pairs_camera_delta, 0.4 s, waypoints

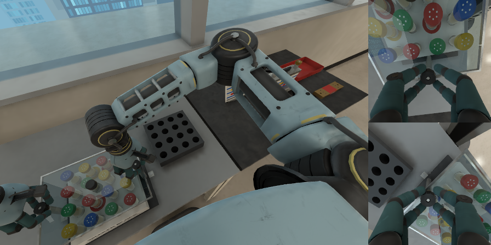R -160 138 477, 0 59 80, -32 76 -56, 14, tips 19 -15 131, 19 14 131, -19 14 130, -19 -15 131. L -397 239 404, -1 59 81, 29 77 -57, 13, tips 19 15 131, 19 -14 130, -19 -15 131, -19 14 131. Base. Camera 619, 0 -59 -81

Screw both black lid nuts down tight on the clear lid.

R: position x=+0 y=-1 z=+2 rotation rx=-0.1 ry=-35.3 rz=-48.0 grip=+5 thumb thumb_x=+0 thumb_y=-2 thumb_z=+0 index index_x=+0 index_y=+3 index_z=+0 middle middle_x=+0 middle_y=+3 middle_z=+1 ring ring_x=+0 ring_y=-3 ring_z=+1 | L: position x=+0 y=+0 z=+0 rotation rx=+0.5 ry=-35.2 rz=-48.4 grip=+6 thumb thumb_x=+0 thumb_y=+2 thumb_z=+0 index index_x=+0 index_y=-3 index_z=+1 middle middle_x=+0 middle_y=-2 middle_z=+0 ring ring_x=+0 ring_y=+4 ring_z=+0 | base forward=+0 left=+0 turn_left=+0.0
